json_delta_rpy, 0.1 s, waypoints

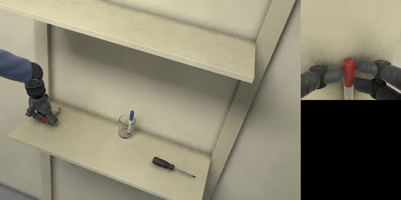R 886 -638 10, 30 -18 -94, 77 62 13, 15, tips 0 -21 159, 15 17 161, -15 15 161. Camera -308 -455 940, 71 -46 -53, -44 -88 17

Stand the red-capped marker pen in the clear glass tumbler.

{"arm": {"position": {"x": 0.1, "y": -0.1, "z": -1.0}, "rotation": {"roll": 0.1, "pitch": 0.4, "yaw": 0.5}, "grip": 0.00, "thumb": {"thumb_x": 0.0, "thumb_y": 4.8, "thumb_z": -3.0}, "index": {"index_x": 0.0, "index_y": -4.2, "index_z": -2.0}, "middle": {"middle_x": 0.0, "middle_y": -2.3, "middle_z": -2.1}}}
